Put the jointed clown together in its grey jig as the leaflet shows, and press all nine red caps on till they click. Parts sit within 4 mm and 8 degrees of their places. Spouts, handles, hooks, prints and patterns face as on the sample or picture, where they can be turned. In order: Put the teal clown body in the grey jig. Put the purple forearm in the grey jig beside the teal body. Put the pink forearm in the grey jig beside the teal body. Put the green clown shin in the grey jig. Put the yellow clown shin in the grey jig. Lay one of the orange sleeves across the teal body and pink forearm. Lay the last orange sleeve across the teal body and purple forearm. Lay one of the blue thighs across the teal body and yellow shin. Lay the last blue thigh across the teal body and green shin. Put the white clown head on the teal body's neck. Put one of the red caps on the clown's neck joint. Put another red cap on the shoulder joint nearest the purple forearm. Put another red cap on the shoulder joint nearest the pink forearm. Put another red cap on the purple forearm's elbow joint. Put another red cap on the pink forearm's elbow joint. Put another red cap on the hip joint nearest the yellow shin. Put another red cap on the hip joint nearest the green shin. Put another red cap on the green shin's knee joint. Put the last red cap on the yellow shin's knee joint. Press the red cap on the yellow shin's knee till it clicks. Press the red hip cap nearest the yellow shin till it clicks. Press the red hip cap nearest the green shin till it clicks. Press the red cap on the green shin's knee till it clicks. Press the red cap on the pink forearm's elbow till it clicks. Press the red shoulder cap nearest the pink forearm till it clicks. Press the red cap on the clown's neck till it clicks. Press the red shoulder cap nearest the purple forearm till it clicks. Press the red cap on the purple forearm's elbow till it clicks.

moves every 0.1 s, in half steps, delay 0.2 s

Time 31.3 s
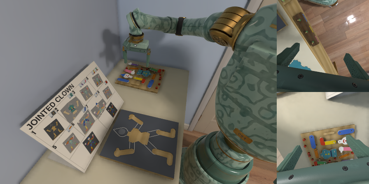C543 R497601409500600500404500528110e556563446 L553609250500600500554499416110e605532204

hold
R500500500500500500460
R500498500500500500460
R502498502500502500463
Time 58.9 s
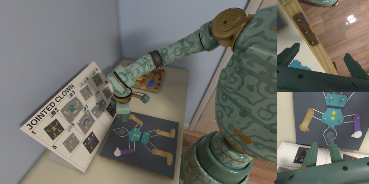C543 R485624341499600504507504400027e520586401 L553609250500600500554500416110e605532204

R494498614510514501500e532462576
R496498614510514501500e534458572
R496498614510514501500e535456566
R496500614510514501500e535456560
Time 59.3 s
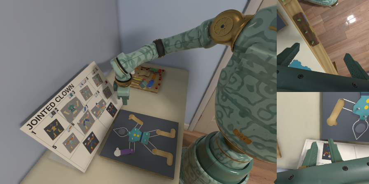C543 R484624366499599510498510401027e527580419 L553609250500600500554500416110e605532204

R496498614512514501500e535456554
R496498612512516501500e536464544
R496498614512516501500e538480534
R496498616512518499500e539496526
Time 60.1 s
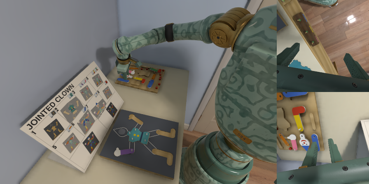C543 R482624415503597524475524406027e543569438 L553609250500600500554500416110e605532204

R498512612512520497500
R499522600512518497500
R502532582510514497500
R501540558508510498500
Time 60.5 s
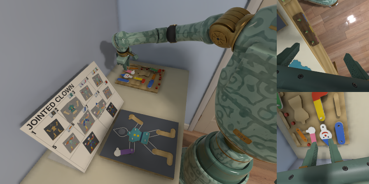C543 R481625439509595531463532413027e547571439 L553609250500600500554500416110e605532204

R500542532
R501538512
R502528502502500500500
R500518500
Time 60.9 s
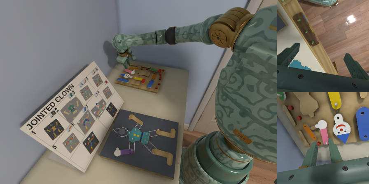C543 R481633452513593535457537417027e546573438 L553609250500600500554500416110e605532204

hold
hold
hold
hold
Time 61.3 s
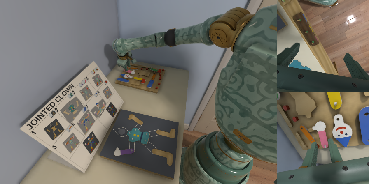C543 R481637452513593536457538418027e546575437 L553609250500600500554499416110e605532204

R500500500
R498504504
R494506508
R494510510500502502500
R495518512
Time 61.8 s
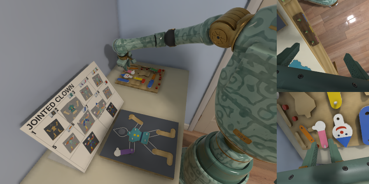C543 R481638453513593536457538418027e545575436 L553609250500600500554500416110e605532204

R499526512
R501526512
R503524510
R504518506
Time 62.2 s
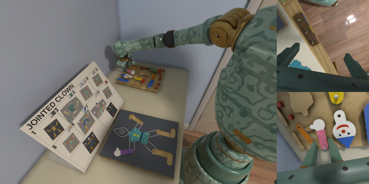C543 R480642455512593536456537418027e544576435 L553609250500600500554500416110e605532204

R502512504
hold
hold
R500500500500500500497
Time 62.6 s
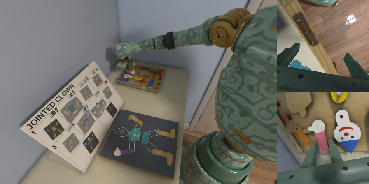C543 R480646457512593536457537418027e544578434 L553609250500600500554500416110e605532204

hold
hold
R500500500500500502496
hold
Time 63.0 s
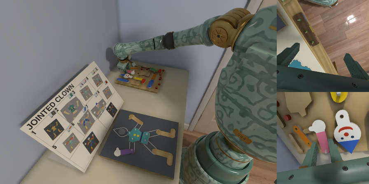C543 R480646457512593536457537418027e544578434 L553609250500600500554500416110e605532204

R502498500500500500497
hold
R500498502500500500497
hold
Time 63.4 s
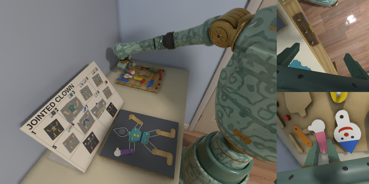C543 R480646457512593536456537418020e544578434 L553609250500600500554499416110e605532204

R500500500
R502500498500500500496
R502500500500500500508
hold
R500498500
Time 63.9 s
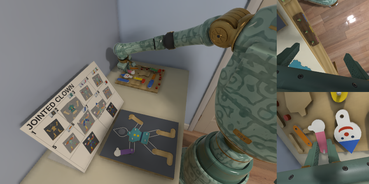C543 R480646457512593536456537418020e544578434 L553609250500600500554499416110e605532204

hold
hold
hold
R500486500
R500472500
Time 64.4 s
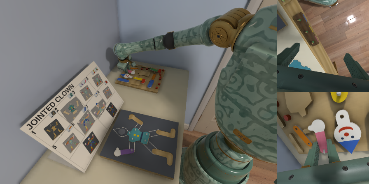C543 R480646457512593536456537418020e544578434 L553609250500600500554499416110e605532204

R502452500
R502438498
R502430492500494500500
R505434486498488500500
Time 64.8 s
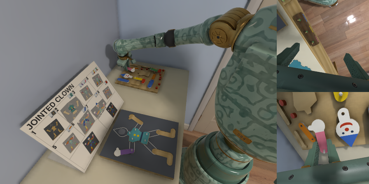C543 R480638457512593536456537418020e545575436 L553609250500600500554499416110e605532204

R507448476496480500500
R510464466496474500500
R514482459496466500500e530516506
R514494455496462500500e530522502
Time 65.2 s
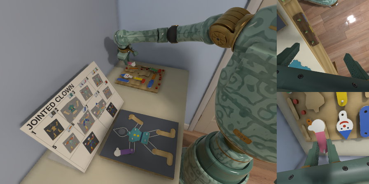C543 R481625453507593535466535413020e549571440 L553609250500600500554499416110e605532204

R514500453496462500500e528522499
R514502451494462498500
R513502451494462498500
R513500451494462498500
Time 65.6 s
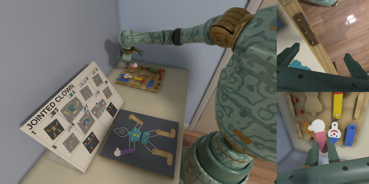C543 R484624443497594533491533406020e555575440 L553609250500600500554499416110e605532204

R514500453494462498500
R514500453494462500500
R512502451496460498500
R512500451496460498500
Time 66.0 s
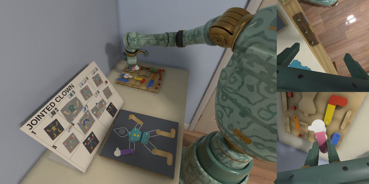C543 R487624432490596527519529406020e560578441 L553609250500600500554499416110e605532204

R513500449496462498500
R513500449494462496500e508512494
R512500451494462496500
R513500451496460496500
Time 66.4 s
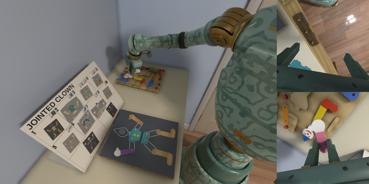C543 R490624422484596521545526415020e563580440 L553609250500600500554499416110e605532204

R513502451496462496500
R511500448496462496500
R511500448496462496500
R511500450498462496500
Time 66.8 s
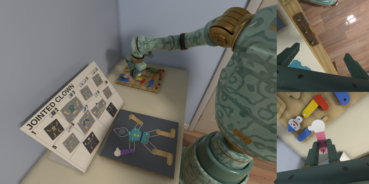C543 R492624411482598513569522431020e564581439 L553609250500600500554499416110e605532204

R511498450498460496500
R511498448496460496500e486504495
R511500448498462494500e482504495
R511500450498462494500
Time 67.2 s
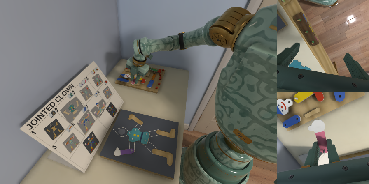C543 R494624400482598506587519453020e561581439 L553609250500600500554499416110e605532204

R509500450498462496500
R509500450498462496500
R509498450500462494500
R509498450500460494500e464494490
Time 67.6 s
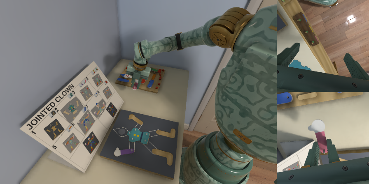C543 R496625389485599501597515479020e557580438 L553609250500600500554499416110e605532204

R507500450500462496500
R507500450500462496500
R507498450500460494500
R507498450500460494500e463500478
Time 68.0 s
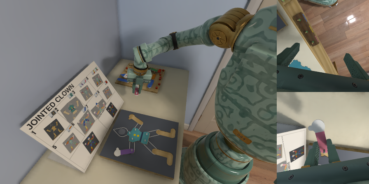C543 R498625378489599498599511508020e549579436 L553609250500600500554499416110e605532204

R506498452500462496500e467508474
R507500450502462496500e463510470
R507500450502462496500e464514466
R505498450502462496500e468518462
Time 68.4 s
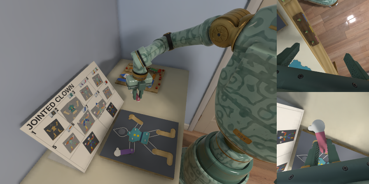C543 R499625368494600496593507537020e541578432 L553609250500600500554499416110e605532204

R504498452502462496500e470520458
R504500452502462496500
R504510454502464496500
R504522460502468498500
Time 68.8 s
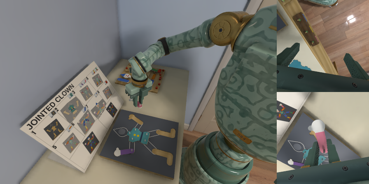C543 R500624357497600498578504562020e533581424 L553609250500600500554499416110e605532204

R503538472502478498500
R503552482502486500500
R502558492e529546477
R500554498500498500500e533542484
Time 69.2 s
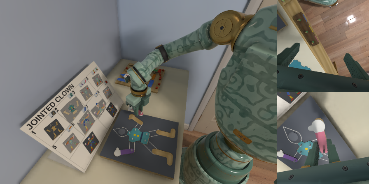C543 R500631349500600499564501577020e530588415 L553609250500600500554499416110e605532204

R500544500
R500528500
R500514500500500502500
hold
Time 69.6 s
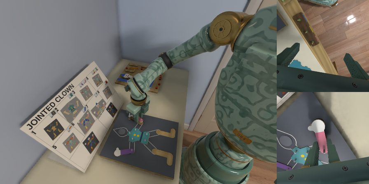C543 R501641348500600499562500578020e536596411 L553609250500600500554500416110e605532204

R502500502
hold
hold
R500502498
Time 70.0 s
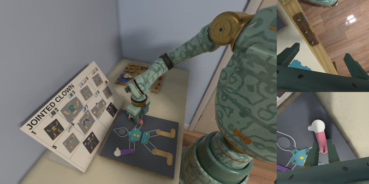C543 R501643349500600499562501578020e537597411 L553609250500600500554500416110e605532204

R502504498498500498500
R502506500
R502508502
R500508500
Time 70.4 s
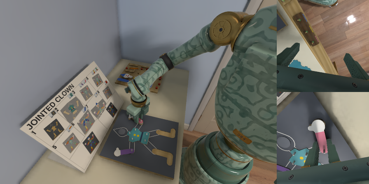C543 R501643348501600499562501578020e537597411 L553609250500600500554500416110e605532204

R500506500
R500504500
hold
hold
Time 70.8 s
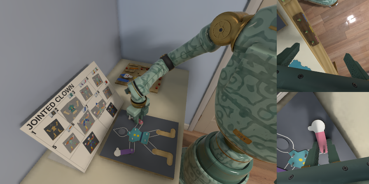C543 R501645349501600499562501578020e538598411 L553609250500600500554500416110e605532204

R500500500500500500510
R502500500500500500507
hold
hold
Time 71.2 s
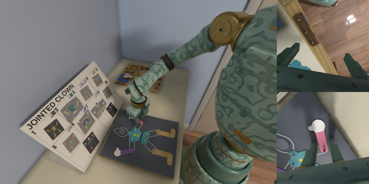C543 R501645348501600499562501578030e538598411 L553609250500600500554500416110e605532204

R500498500
R500488500
R500474500
R500454500e480480507
R502440504e473470513
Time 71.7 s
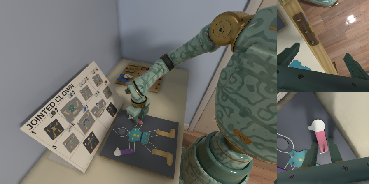C543 R501644348501600499562501578027e538597411 L553609250500600500554500416110e605532204

R503432516e473456525
R506434530500500500504e480448539
R509448555e499444558
R514464579e524444573
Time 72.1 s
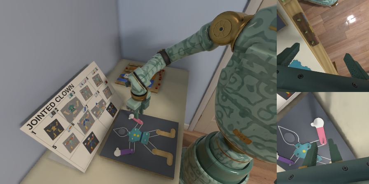C543 R501633350500600499562501578027e533591414 L553609250500600500554500416110e605532204

R519480597502498500500e550450581
R521494603502496500500e572466574
R523500605502494500500e591488561
R523502607502494502500e604508543
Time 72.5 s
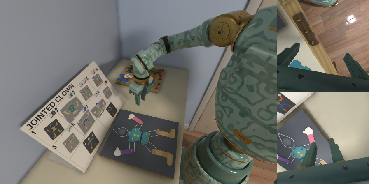C543 R504624365500600499562501578031e538580429 L553609250500600500554500416110e605532204

R525502609504494504500e613520530
R526502611506494504500e611524516
R528502612506492504500e608524503
R530502612506492504500e604526493
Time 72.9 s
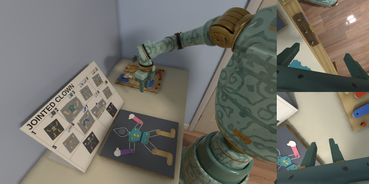C543 R508624387498600499559502581031e559580439 L553609250500600500554500416110e605532204

R535500610506492504500e599528483
R537502608506490504500
R539502608506488506500
R541502608506488506500
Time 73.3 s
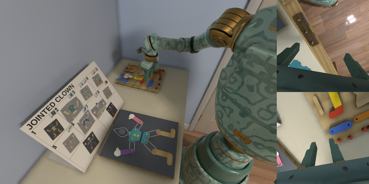C543 R514624410494600501554502584031e582586438 L553609250500600500554500416110e605532204

R543502608508488506500e560532455
R545504606508486508500e547536450
R545510604506484508500e535538450
R545520598506484508500
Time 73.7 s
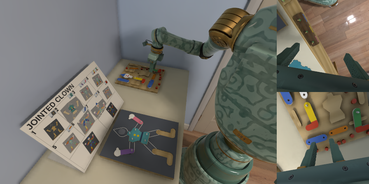C543 R522624433489599504546502589031e597592430 L553609250500600500554500416110e605532204

R540534584506488508500
R533544566504490506500
R522548539e490534461
R513548521502496500500e488530463
